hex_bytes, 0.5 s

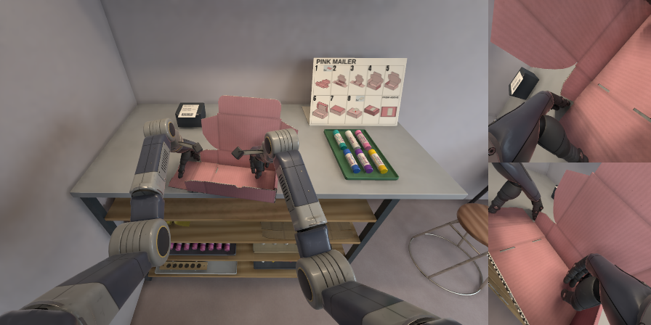R 42 527 528, -4 100 0, -23 0 97, 10, tips 15 34 124, 21 60 126, 4 60 125, -13 60 122, -27 62 110. L -205 559 598, -13 99 -4, -35 -8 -93, 96, tips 15 12 123, 21 -101 126, 4 -106 125, -12 -107 122, -28 -105 102. Base. Head 0 42. Camera 1427, 0 67 74, 100 0 0

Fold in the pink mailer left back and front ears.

81781A90282A78F5BFE5080080080080080080080080080080080080080080080085C8F680C7EE81075C0008008008007FA7DD7F8800800800800800800800800800800800800800800
